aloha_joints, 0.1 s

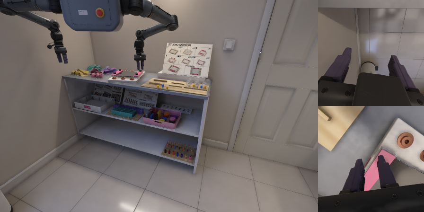R joints 68 53 -101 123 -72 -27 125, 313 -233 935, 0 0 -100, -53 85 0, 29. L joints 88 89 -112 121 -69 -12 87, 301 450 992, 0 0 -100, -53 -85 0, 76. Torso joints 712. Base. Camera -1108 -375 1239, 90 -2 -44, -2 -100 1
[1.537, 1.558, -1.954, 2.106, -1.205, -0.210, 1.518, 0.81, 1.186, 0.928, -1.760, 2.151, -1.264, -0.464, 2.189, 0.31, 0.712, 0.000, 0.000, 0.000]

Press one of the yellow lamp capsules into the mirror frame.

[1.536, 1.558, -1.954, 2.107, -1.206, -0.211, 1.519, 0.81, 1.159, 1.090, -1.773, 2.228, -1.218, -0.491, 2.045, 0.28, 0.712, 0.000, 0.000, 0.000]
